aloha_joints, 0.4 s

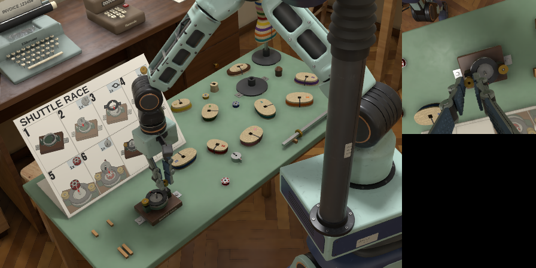R joints -28 44 36 105 -36 43 -118, 304 401 85, 0 0 -100, -37 93 0, 18. Torso joints 405. Base. Camera -658 535 1042, 74 -19 -65, -33 -94 -10
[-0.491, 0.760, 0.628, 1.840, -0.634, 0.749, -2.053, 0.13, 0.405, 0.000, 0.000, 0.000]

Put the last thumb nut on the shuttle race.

[-0.498, 0.773, 0.618, 1.840, -0.644, 0.737, -2.044, 0.08, 0.405, 0.000, 0.000, 0.000]
